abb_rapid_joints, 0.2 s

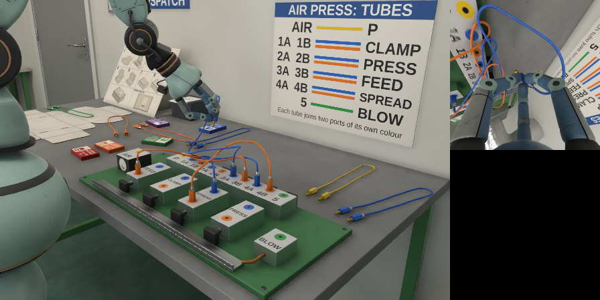R joints 19 15 139 34 -23 -21, 412 -213 158, 50 -43 -76, 65 -39 65, 8, tips 0 -16 147, 11 1 145, -9 1 144. Torso joints 292. Base. Camera -382 -778 406, 78 52 -34, 55 -83 0
MoveAbsJ [19.2,15.4,138.8,33.8,-22.6,-21.2], vmax, fine, tool0;
g_MoveTo 7.9;
Set_thumb [0.0,-15.7,146.6];
Set_index [10.9,0.8,144.5];
Set_middle [-9.1,1.1,143.9];
Set_torso [292.3];
Set_base [0.0,0.0,0.0];

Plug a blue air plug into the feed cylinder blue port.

MoveAbsJ [15.3,15.1,140.8,45.9,-27.5,-21.1], vmax, fine, tool0;
g_MoveTo 0.0;
Set_thumb [0.0,-15.6,146.6];
Set_index [-3.3,-0.1,137.8];
Set_middle [5.4,-0.4,136.0];
Set_base [-0.1,-0.1,0.0];
